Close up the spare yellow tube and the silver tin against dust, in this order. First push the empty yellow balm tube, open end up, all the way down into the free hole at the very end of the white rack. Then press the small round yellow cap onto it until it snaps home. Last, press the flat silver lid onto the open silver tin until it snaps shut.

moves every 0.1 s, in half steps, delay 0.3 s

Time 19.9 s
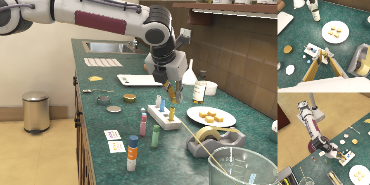C519 R536564434534579551583499445014

hold
hold
R498502499
R499502497
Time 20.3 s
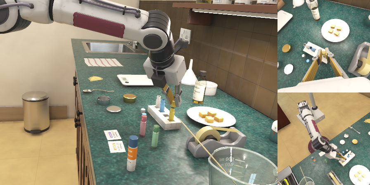C519 R536566433534579551583499445014

R497502497
hold
R497500497503500499500
R497500497505500498500
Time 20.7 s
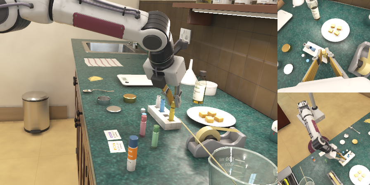C519 R535567433534579551583499445014

R497500497507500494500
R499502497510500493500
R499504497512500492500
R499504497515500491500
